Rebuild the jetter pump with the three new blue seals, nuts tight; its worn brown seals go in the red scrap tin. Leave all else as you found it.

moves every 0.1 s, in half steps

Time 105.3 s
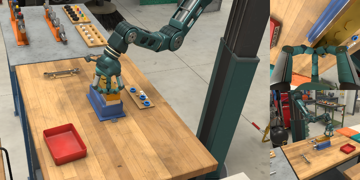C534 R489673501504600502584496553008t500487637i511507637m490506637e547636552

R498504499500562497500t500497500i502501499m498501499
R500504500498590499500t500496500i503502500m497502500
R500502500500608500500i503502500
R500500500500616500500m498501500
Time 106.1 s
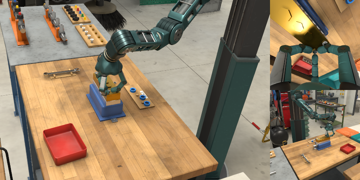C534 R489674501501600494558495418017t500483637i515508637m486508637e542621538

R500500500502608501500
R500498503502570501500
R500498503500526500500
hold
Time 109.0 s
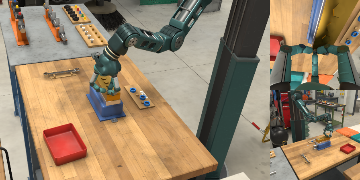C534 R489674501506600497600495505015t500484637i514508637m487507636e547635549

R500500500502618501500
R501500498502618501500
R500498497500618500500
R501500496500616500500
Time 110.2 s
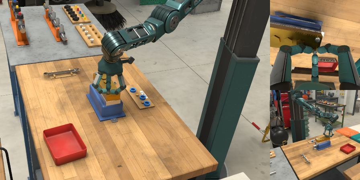C534 R489674501497600495509496400016t500483637i514508637m486508636e536609534

R498500499t500505500i495497500m504498500
R498500499500496500500t500505500
R498500499498474499500t500500499i495497500m504497500
R498500499498448499500t500499499i500500499m504497500
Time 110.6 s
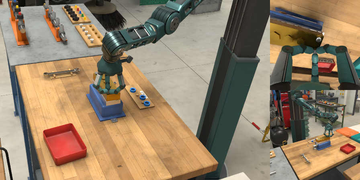C534 R488674501499600494522495403009t500486637i511507638m490506637e537610535

R498502499500418500500t500508494i489494491m509495492
R500502500500396500500t500518488i479488479m519489481
R499502502500384500500t500519486i476486475m520488478
R499502502500380500500
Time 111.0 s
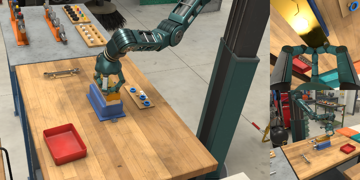C534 R489673500504600495584494447007t500487636i512507637m491505636e544625541

R499504502499380502500t500518486i475485474m521488478
R499504502499382502500i475485473m521488477
R499504502499382502500t500519485i474485472m522487477
R496504502499384502500
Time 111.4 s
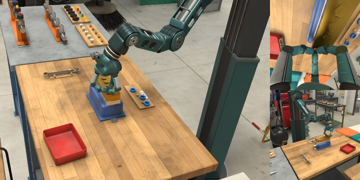C534 R489673501506600500595495532007t500487636i512507637m491505636e547634549

R494502501499422502500t500520484i473484471m523487475
R494502501497470500500
Rt500520483i472483469m524486474
hold
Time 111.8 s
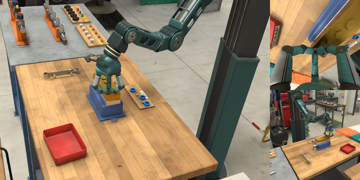C534 R489673501505600500584496554007t500487636i512507637m491505636e547636552

Rt500518485i475485473m522488477
Rt500508495i488492491m510494492
R493504499500502500500t500499500i499500500m501500500
R494504501500504500500i501500500m499500500
R496504499501506498500t500497500i502501500m499501500
R496504499500518497500t500497500i503502500m498501499
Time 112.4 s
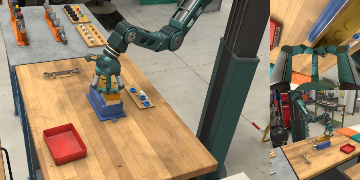C534 R489673501505600500586496551011t500486636i513507638m489506636e547636552

R497504500500536500500t500497500i503502500m498501500
R500504500502564501500t500499500
R500502500502592501500
R500500500500608503500
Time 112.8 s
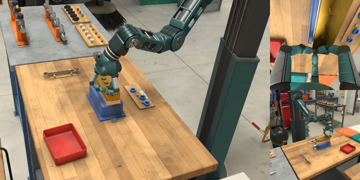C534 R488674501504600498600496498015t500484636i515509638m487507636e548634549

R500500497502610504500
R500500497503610503500
R498498499503608503500m499501500
R501502498504598501500
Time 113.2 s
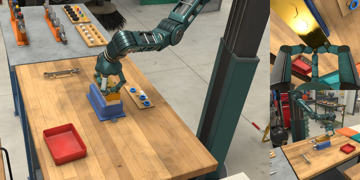C534 R488674501500600498567499426015t500484636i515509637m487507636e544624539

R503502497503584500500
R500500497502574501500i499500500
R499500502500548500500
hold
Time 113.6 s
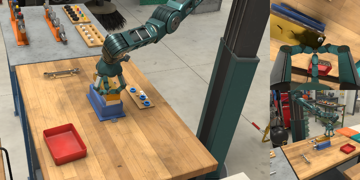C534 R488674501500600499529500404016t500484636i515508637m486508636e537609533

R502500501501502498500
hold
Ri500500499
Rt500502500i497498499m502499500
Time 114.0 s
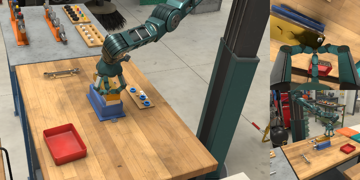C534 R489674501500600500529500404015t500484636i514508637m486508636e537607532

Rt500504500i495497499m504498500
R499500502500498500500t500499500
R500500500499496502500i500500501m504498500
R500500500499492502500t500501500i498499499m501499499
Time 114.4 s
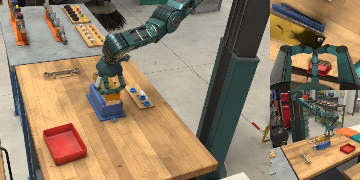C534 R489674501499600500531500405011t500484636i512507637m490506637e537608533

R500502500500466500500t500505498i494497496m504497496
R500500500501432498500t500507497i492495494m507496494
R500500500500404500500
R500502500500388500500t500506496i490494492m507496495
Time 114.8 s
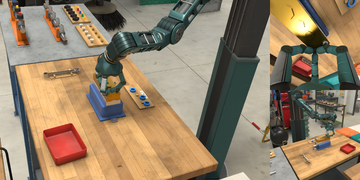C534 R489674500501600500577499436009t500486636i512507637m490506635e543621538

R499502502500382500500t500507495i489494491m508495494
R499504502500382500500
R499504502499382502500t500506496
R497504500497386500500
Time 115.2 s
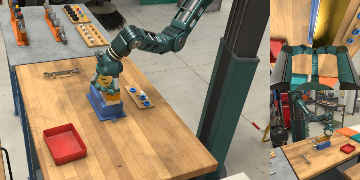C534 R489673501500600501598500519008t500487635i511506636m491505635e549635548

R497502500497426500500
R496500499499472502500
R497496497
R497492497
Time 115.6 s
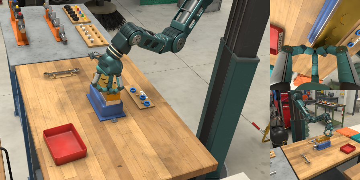C534 R489673501499600501591500541008t500487635i511506636m490506636e549637552

R496490499
R496486499
R497484500
R498488499t500505497i491496494m508496494
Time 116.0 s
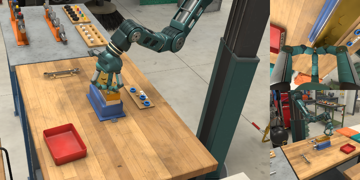C534 R488670501499600500591501540008t500487635i511506636m490506636e549637551

R501494498t500504498i493497496m506497496
Ri493497496m507497496
Ri493497496m507497496
Ri493497495m507497495
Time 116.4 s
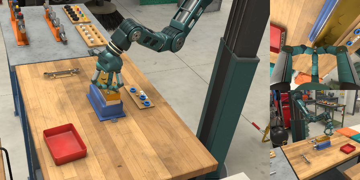C534 R489669501499600500592500540008t500487636i511506636m490506636e548636551

R500498500i492497495m507498495
R508490499i492497495m507498495
R524480496t500504497i492497495m507498495
R550492492i492497495m507498495
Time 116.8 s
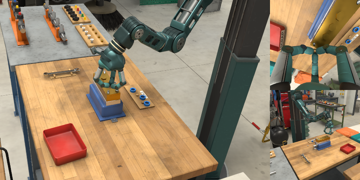C534 R492667500499600500592501540008t500487636i511506636m490506636e549637551

R574512489i492498495m507498495
R585532488i492498495m507498495
R590544486i492498495m507498495
R590552486i492498495m507498495
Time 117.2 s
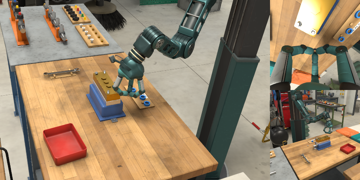C534 R511674497499600500592501540008t500487636i511506636m490506636e560643553

R587556486500498497500i492498495m507498495
R584560486i492498495m507498495
R584562486i492498495m507498495
R581564487i492498495m507498495
